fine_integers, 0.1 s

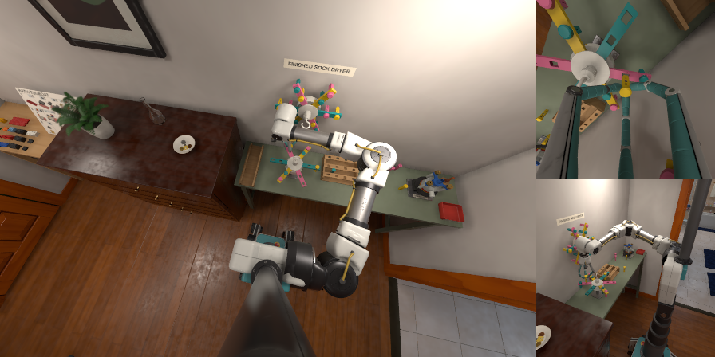R 607 -5 987, 15 -16 -98, 97 20 12, 17, tips 0 -15 199, 13 7 199, -12 8 199. Base. Camera 64 7 1853, 35 8 -93, 21 -98 0
60726,-534,98661,18568,22551,-440,1712,0,-1498,19862,1307,728,19910,-1248,821,19912,0,0,0

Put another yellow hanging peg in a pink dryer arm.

60726,-638,98240,18726,22531,-376,268,0,256,19258,-1050,-816,18810,1085,-524,18916,6,2,0
